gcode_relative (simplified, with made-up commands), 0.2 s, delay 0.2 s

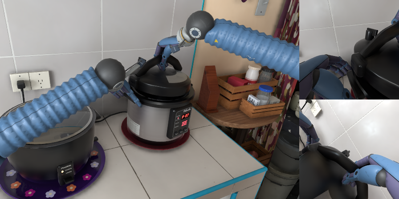R 869 -42 1243, 23 -3 -97, 84 52 18, 0, tips 15 49 142, 19 58 140, 5 54 139, -11 56 136. L 815 94 1149, 26 -56 -79, -90 -43 0, 93, tips 15 13 143, 23 -96 142, 6 -93 142, -10 -95 138. Camera 40 225 1565, 85 -23 -47, -21 -97 8

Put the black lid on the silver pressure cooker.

T1 G91 G1 X-0.5 Y-0.9 Z-2.3 A-0.7 B-0.2 C0.0 S0.0
T2 G91 G1 X0.1 Y-0.1 Z0.0 A0.0 B0.0 C0.0 S73.2
T2 M100 (thumb) 0.0 -5.4 -2.0
T2 M100 (index) -0.1 1.1 0.0
T2 M100 (middle) -0.5 0.2 0.0
T2 M100 (ring) 0.0 3.3 0.0
